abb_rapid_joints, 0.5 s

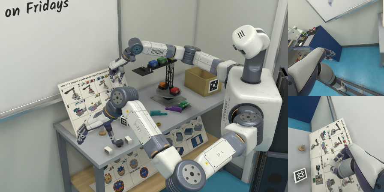R joints 86 51 -72 77 74 -68 12, 690 -333 253, 2 -6 -100, 97 23 0, 8, tips 15 31 124, 16 63 125, 7 45 63, -10 43 56, -22 42 51. L joints 81 55 -52 99 66 -91 35, 599 309 332, 0 0 -100, -100 0 0, 96, tips 15 12 123, 21 -106 124, 4 -106 125, -13 -107 122, -28 -104 102. Torso joints 624. Base. Camera 287 1218 1039, 14 -86 -48, -99 -16 1
T_ROB_R: MoveAbsJ [85.9,50.9,-72.1,77.4,73.6,-68.0,11.6], vmax, fine, tool0;
T_ROB_R: g_MoveTo 8.2;
T_ROB_R: Set_thumb [15.1,30.7,124.2];
T_ROB_R: Set_index [15.7,62.7,125.4];
T_ROB_R: Set_middle [6.8,45.1,62.5];
T_ROB_R: Set_ring [-9.9,43.1,55.8];
T_ROB_R: Set_little [-21.9,42.0,50.7];
T_ROB_L: MoveAbsJ [81.1,55.1,-52.5,99.2,65.6,-91.3,35.4], vmax, fine, tool0;
T_ROB_L: g_MoveTo 96.0;
T_ROB_L: Set_thumb [15.1,12.0,123.1];
T_ROB_L: Set_index [21.1,-105.6,124.2];
T_ROB_L: Set_middle [4.0,-106.2,125.3];
T_ROB_L: Set_ring [-12.5,-106.9,121.5];
T_ROB_L: Set_little [-28.1,-104.4,102.2];
Set_torso [624.0];
Set_base [0.0,0.0,0.0];

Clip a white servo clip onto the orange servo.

T_ROB_R: MoveAbsJ [88.5,58.3,-67.3,64.6,88.6,-71.9,-20.8], vmax, fine, tool0;
T_ROB_R: g_MoveTo 0.0;
T_ROB_R: Set_thumb [16.1,42.1,121.1];
T_ROB_R: Set_index [17.2,51.8,122.3];
T_ROB_R: Set_middle [6.7,45.2,62.4];
T_ROB_R: Set_ring [-10.2,42.5,56.1];
T_ROB_R: Set_little [-21.4,41.7,51.1];
T_ROB_L: MoveAbsJ [81.2,55.1,-52.5,99.2,65.7,-91.4,35.4], vmax, fine, tool0;
Set_base [0.1,0.1,0.0];
